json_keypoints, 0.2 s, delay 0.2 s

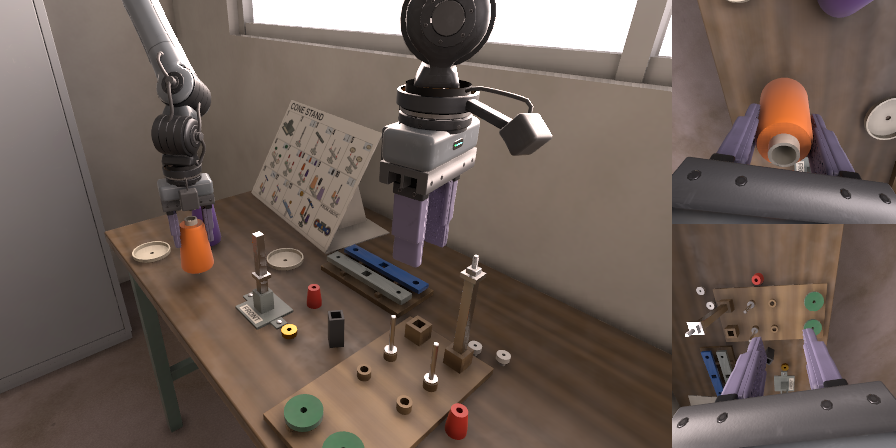R 297 -338 308, 0 0 -100, -98 -21 0, 42. L 230 189 102, 0 0 -100, 98 -22 0, 52. Base. Camera -9 -592 528, 54 70 -46, 80 -61 1
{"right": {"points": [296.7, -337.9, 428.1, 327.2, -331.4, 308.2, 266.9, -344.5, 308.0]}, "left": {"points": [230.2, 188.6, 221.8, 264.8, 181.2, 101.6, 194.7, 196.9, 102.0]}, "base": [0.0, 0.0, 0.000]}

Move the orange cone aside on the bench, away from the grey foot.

{"right": {"points": [296.7, -337.7, 428.0, 327.3, -331.2, 308.1, 267.0, -344.4, 308.0]}, "left": {"points": [182.0, 219.8, 205.8, 211.7, 213.6, 85.7, 151.3, 227.1, 86.0]}}
